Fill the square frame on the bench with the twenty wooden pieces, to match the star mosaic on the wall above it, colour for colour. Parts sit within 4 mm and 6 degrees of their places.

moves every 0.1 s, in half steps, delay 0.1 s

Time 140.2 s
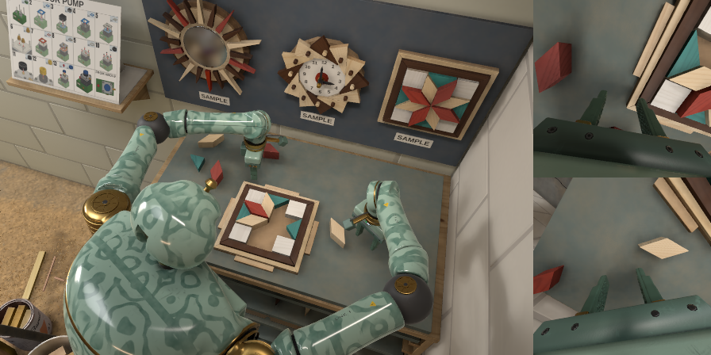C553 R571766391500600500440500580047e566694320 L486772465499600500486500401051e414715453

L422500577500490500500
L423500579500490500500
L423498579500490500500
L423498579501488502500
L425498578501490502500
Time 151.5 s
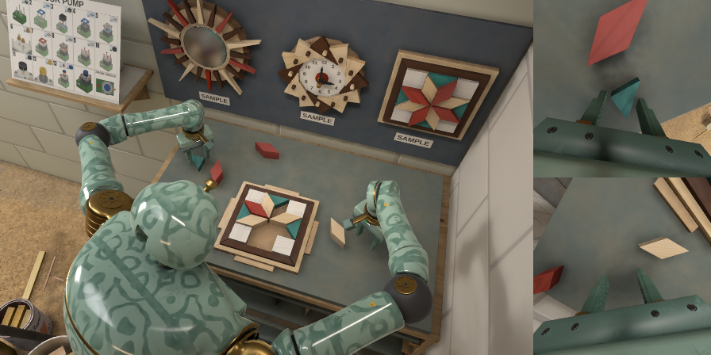C553 R570766391500600500440500580047e566694320 L440780480499600500412499453050e377719447

hold
hold
L499498498500500500460
L499498498500500500460
L500498500500500500460
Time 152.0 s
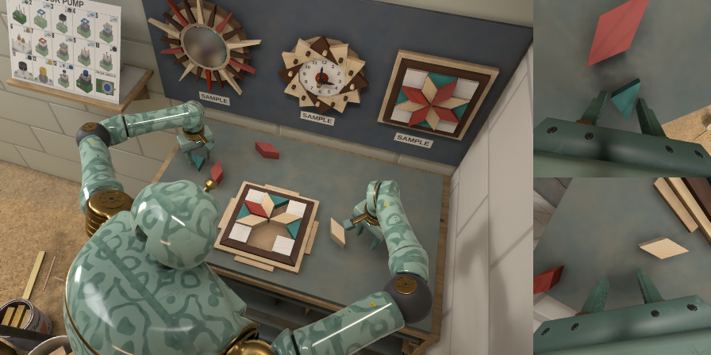C553 R570766391500600500440500580047e566694320 L440781480499600500412499453038e377719447

hold
L499496498
L501488497
L503476494
L513454479500494500500
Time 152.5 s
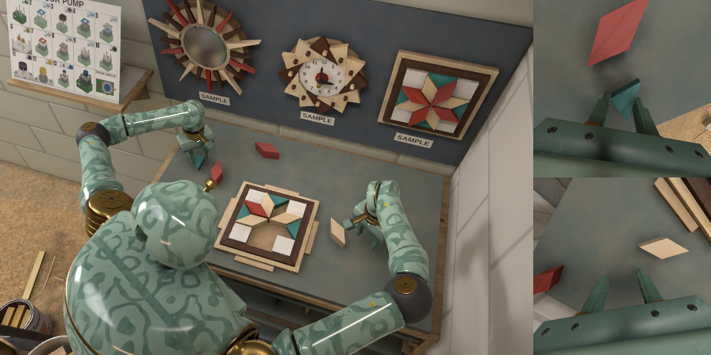C553 R570766391500600500440500580047e566694320 L441777479499600500412499452037e377718447

L525438460500488500500
L538440439500484500500
L550454423500480500500
L558476413498478501500
L560492408498476501500
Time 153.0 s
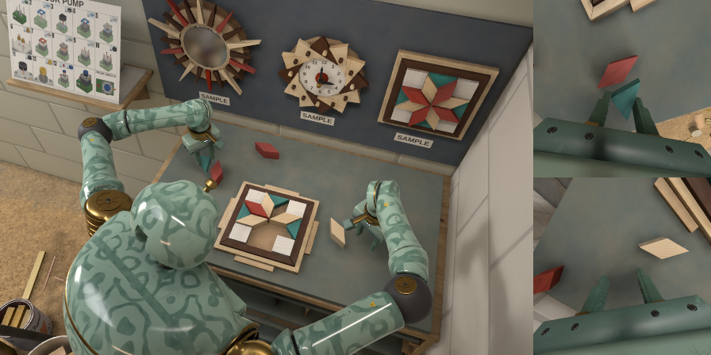C553 R570766391500600500440500580047e566694320 L451766463499600500420500440037e382715449

L562498407498474501500
L560498408499474498500
L561498405499476498500
L561500405499476498500
L562500407498474501500
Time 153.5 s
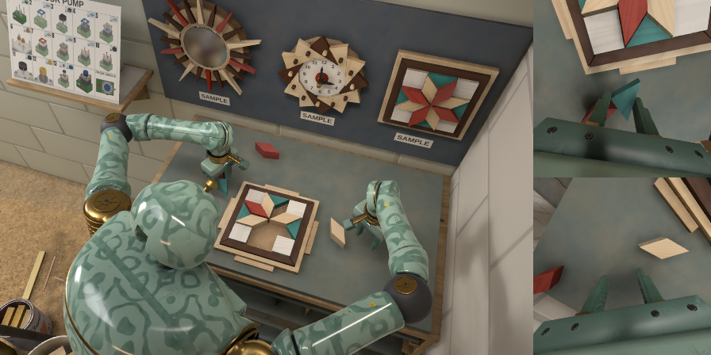C553 R570766391500600500440500580047e566694320 L468766439499600501436500423037e398715453

L560500408498474501500
L560498408499476498500
L562498407499476498500
L560498408499474498500
L559502410499474498500
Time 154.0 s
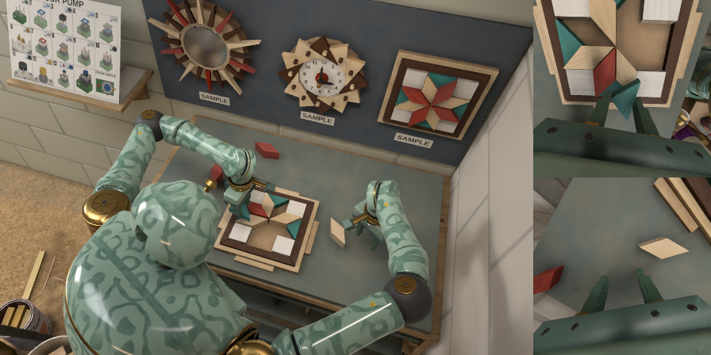C553 R570766391500600500440500580047e566694320 L485766414499600501455500410037e424711452

L553510419499478498500
L545518430499482498500
L532522452499486498500
L520520470500492500500e532520484
L508512486500496500500e514516492
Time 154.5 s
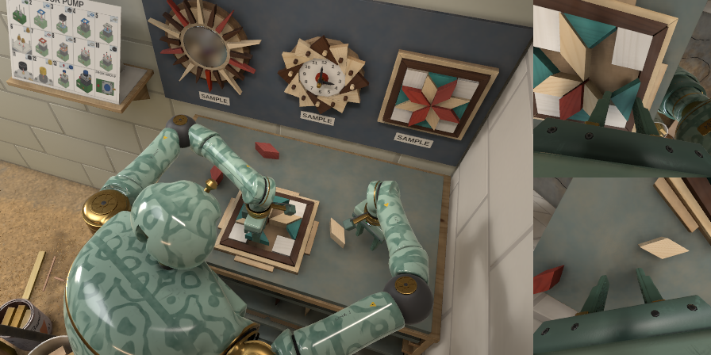C553 R571766391500600500440500580047e566694320 L496771398499600501469500405037e442712446

hold
hold
hold
L500502500
L501506502
L500508500
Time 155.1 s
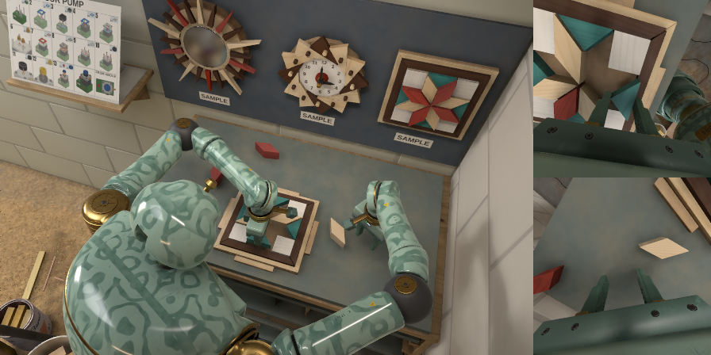C553 R570766391500600500440500580047e566694320 L496771398499600501470500405037e442714445

L500510500
L499514498
L499516498
L499520498
L498520497
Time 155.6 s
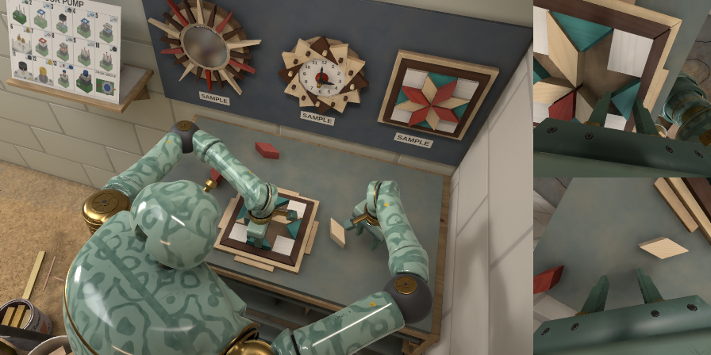C553 R570766391500600500440500580047e566694320 L496775398499600501470500405037e442717445

L498514497
L499506498
hold
hold
R504500491500504500504 L500500500500500500510
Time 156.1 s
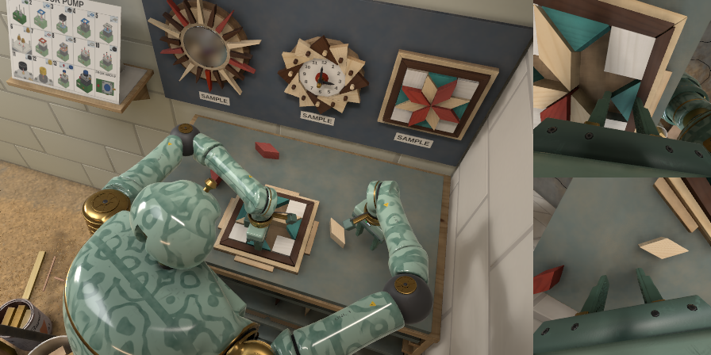C553 R570766391500600500440500580047e566694320 L496778398499600501470500405037e442718445

R512500481500510500500 L500498500
R526498464500520500500 L499490498
R537498449500528500500 L496478500
R545498437500534500500 L489458509
R547498434500536500500 L477444520
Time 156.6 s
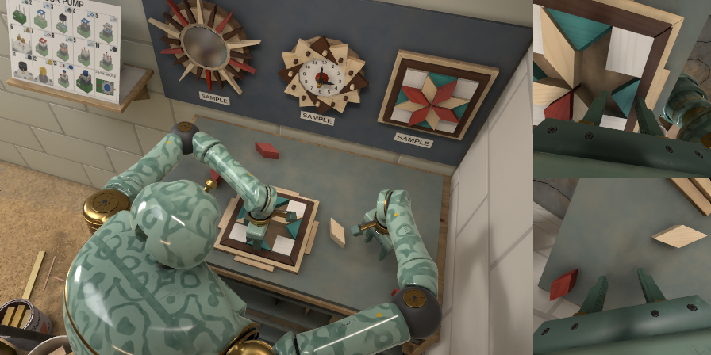C553 R578766380500600500457500590051e569694310 L495773399499600501470500405047e441714446

R547498434500536500500 L460450535
R549500433500536500500 L443464549
R549506433500538500500 L430480563e406496529
R547514434500536500500 L424492569
R545526437498534501500 L421500571
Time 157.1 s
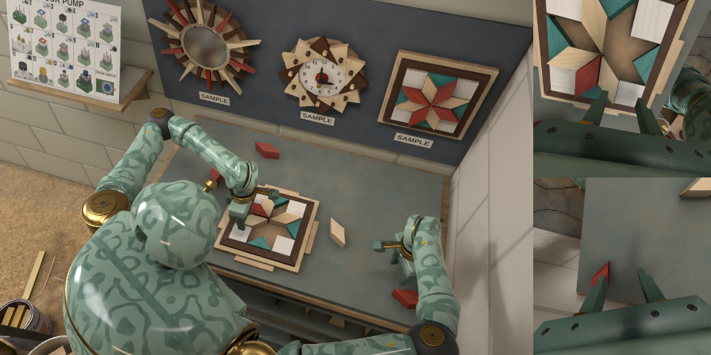C553 R591767363499600500489500599051e572696294 L480765412500600500470500405047e421710453

R541536444498530501500 L421500571
R531536457499524498500 L419502572
R519524473499516498500 L420502569
R507510489 L429500562
R502502496 L440500553
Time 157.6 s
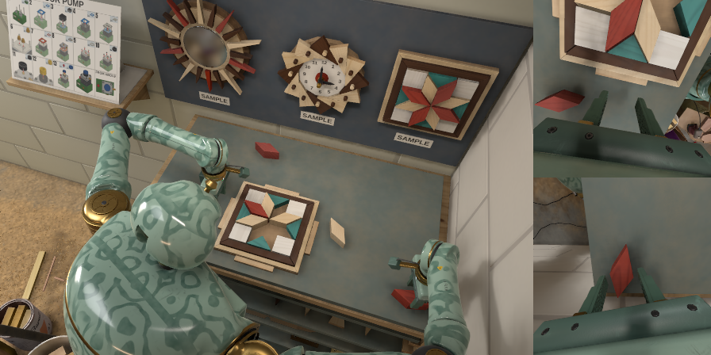C553 R598774353499600499508501600051e572700288 L458765432500600500470500405047e391711452

L459500537
L475500521
L489500509
L495500503
hold
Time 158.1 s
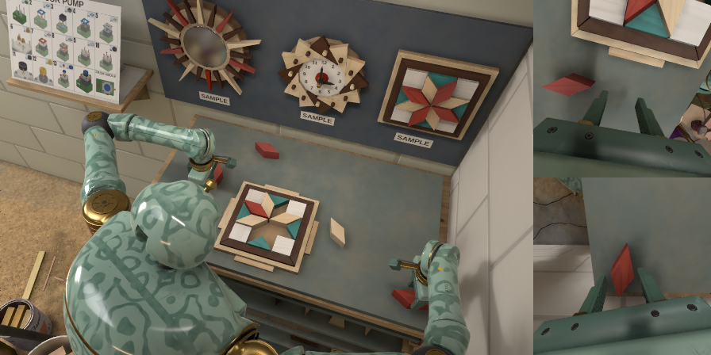C553 R598774353499600499508501600051e572700288 L453765436499600500470500405047e383711450

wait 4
R497498499
hold
hold
R500500500
hold
R500504500
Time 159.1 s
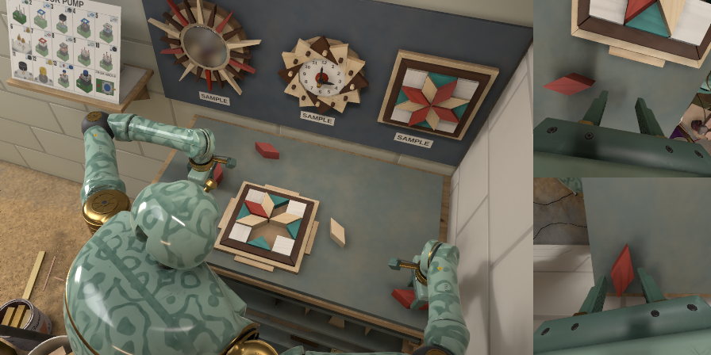C553 R598774353500600499508501600051e572700288 L453765436499600500470500405047e383711450

R500514500502500499500
R500516500
R500510500
R500504500
hold
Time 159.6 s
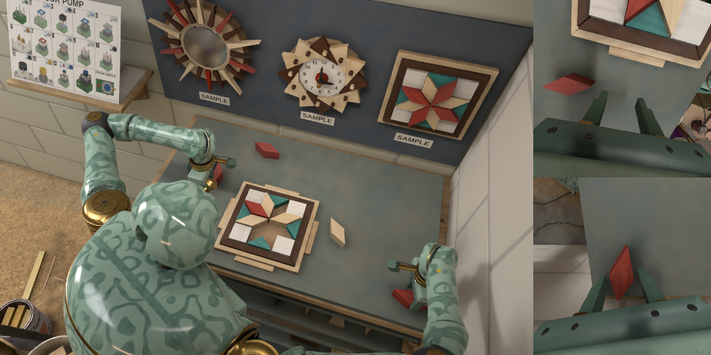C553 R598777353500600500508500600051e573701289 L453765436499600500470500405047e383711450

hold
R499498498500500500460
R499498498500500500460
R499498498500500500460
R500500500500500500490
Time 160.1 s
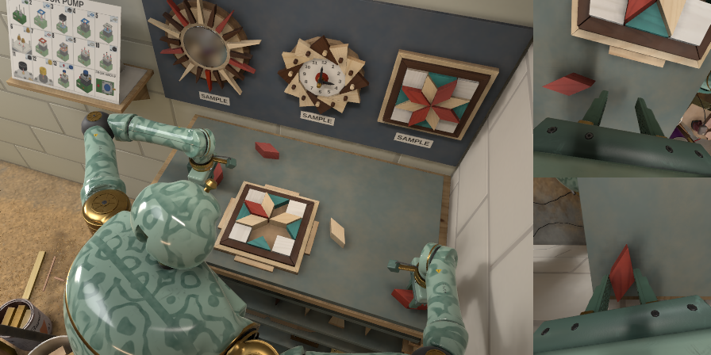C553 R598777353500600500508500600037e573701288 L453765436499600500470500405047e383711450

R500498500500500500490
R498488501500500500490
R493474504501504502500
R480452514500512500500
R465436527500520500500
R450434541500528500500
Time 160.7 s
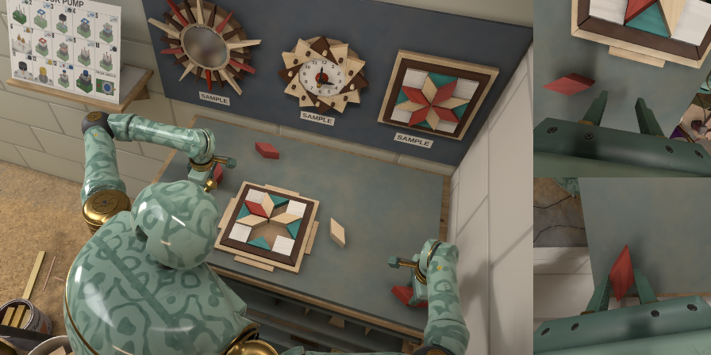C553 R596770355500600500514500599037e572697289 L453765436499600500470500405047e383711450

R439446547500534500500
R435466551500536500500
R435484551501538502500
R435494551501538502500
R435498551500538500500
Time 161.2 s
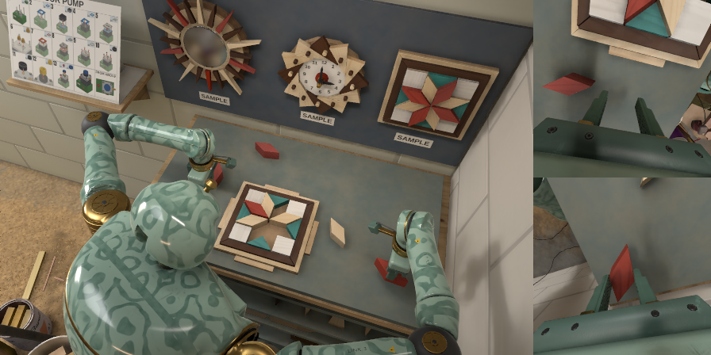C553 R578760370500600500548500588037e571694298 L453765436499600500470500405047e383711450

R435500551500538500500
R435498551500538500500
R435500551501538502500
R435498551501538502500
R437498550500538500500
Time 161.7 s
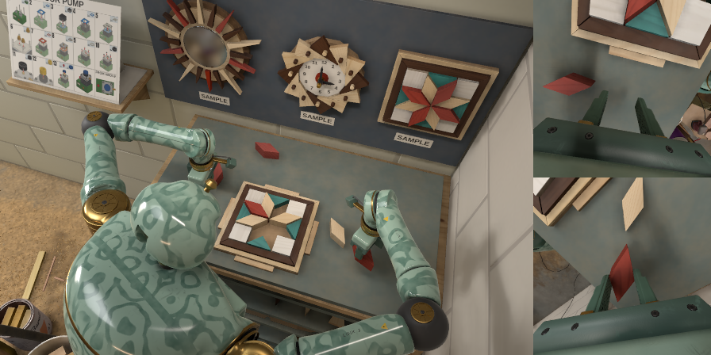C553 R562760382499600500573501569037e569694312 L453765436499600500470500405047e383711450

R435498551500538500500
R435500551502538499500
R435500551502538499500
R435500551500538500500
R435498551501538502500
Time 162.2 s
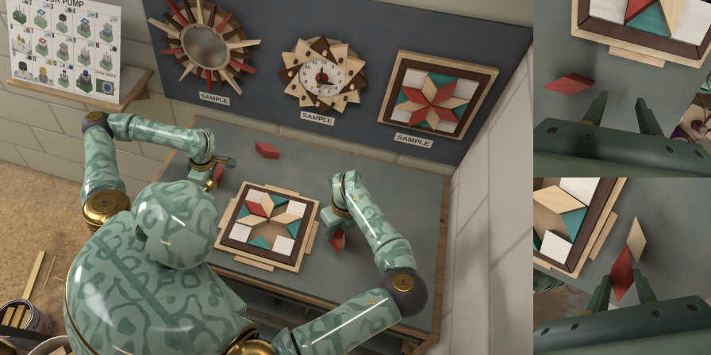C553 R545761396500600499592500540037e562696328 L453765436499600500470500405047e383711450

R435498551503538501500
R435498551502538499500
R435498551500538500500
R435500551500536500500
R435500551500536500500
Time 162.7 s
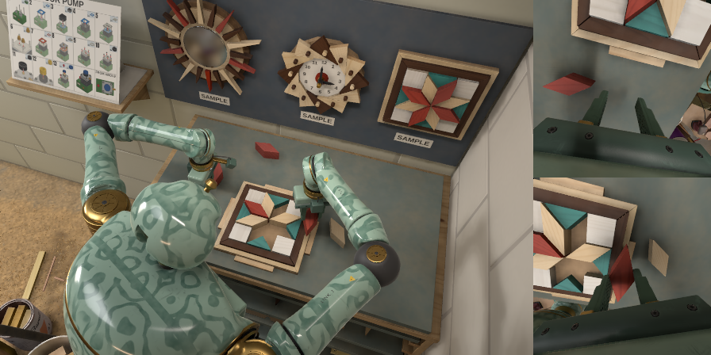C553 R528760410499600499600501505037e551698344 L453765436499600500470500405047e383711450

R437498550502538499500
R438502549502536499500
R443506545503532501500
R456512532503524501500
R474514519500516500500
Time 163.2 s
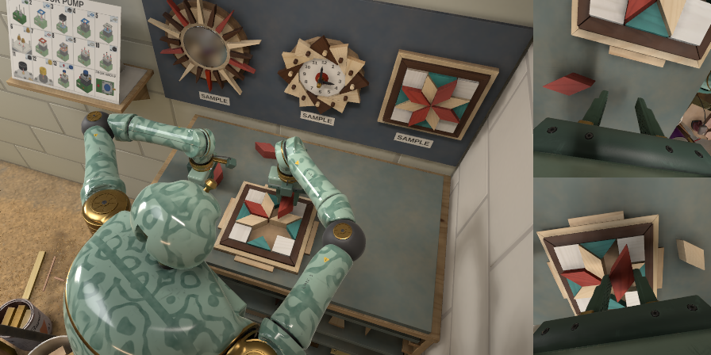C553 R512761423499600500596501474037e538701356 L453765436499600500470500405047e383711450

R489510509500508500500
hold
hold
hold
R500502500
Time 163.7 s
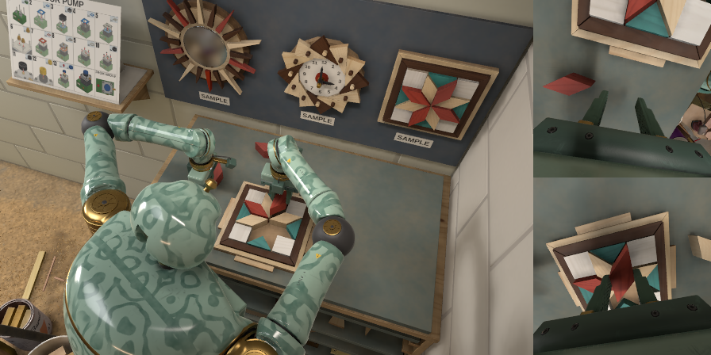C553 R510763425499600500595501469037e536702357 L453765436499600500470500405047e383711450

R500506500
R500516500500498500500
R499522498
R497520495
R496512493
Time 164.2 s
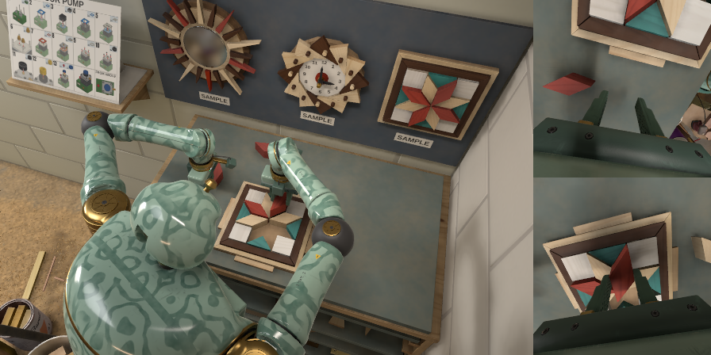C553 R510768425499600500595501470037e536704358 L453765436499600500470500405047e383711450

R497508495
R498510497
R499512498
R500516500
R500520500
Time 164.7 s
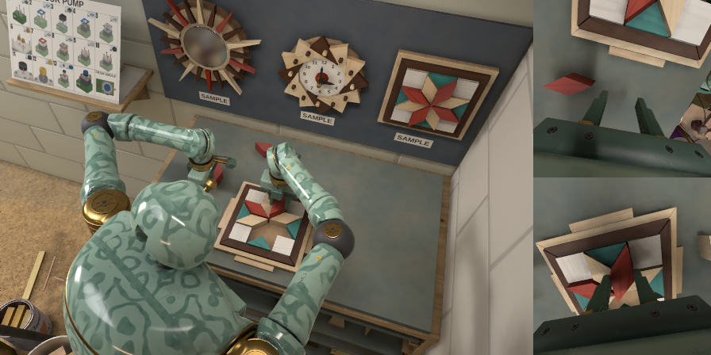C553 R510771424499600500595501469037e536706357 L453765436499600500470500405047e383711450

R500520500
R500514500
R500506500
hold
hold
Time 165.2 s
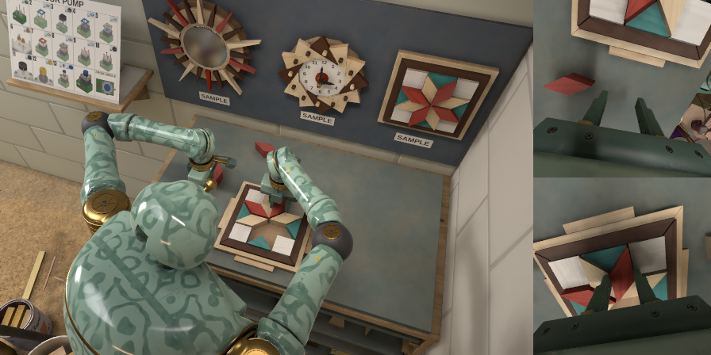C553 R510774424499600500595501469037e536708358 L453765436499600500470500405047e383711450

R500498500500500500510
hold
hold
R499500498
R499498498
R499488498
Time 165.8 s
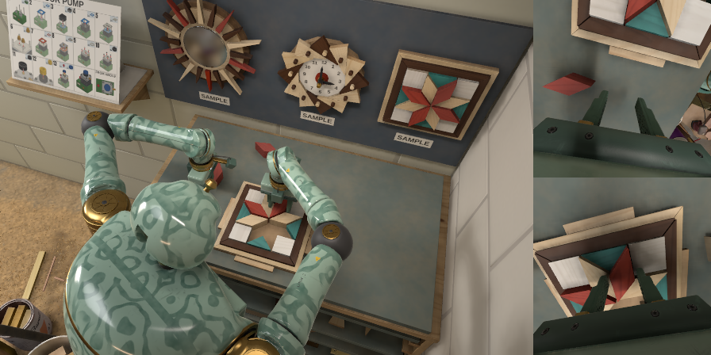C553 R510774424499600500595501470047e536708358 L453765436499600500470500405047e383711450

R503478498
R515474494500498500500
R530474487500496500500
R553484476500492500500
R573494467500488500503
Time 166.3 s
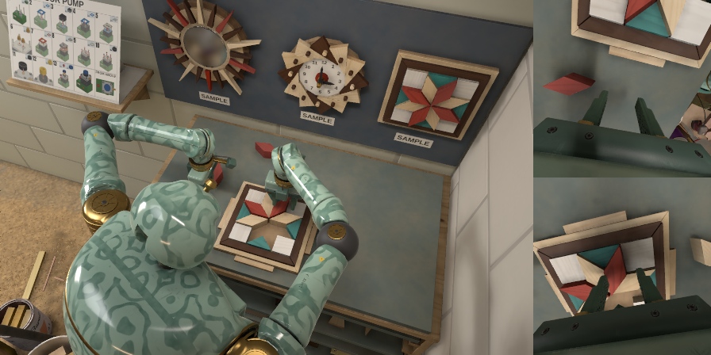C553 R518769421499600500596501474047e541704354 L453765436499600500470500405047e383711450

R589498462500484500500
R597500460500482500500
R598502457500484500500
R598508457500484500500
R589520462500486500500
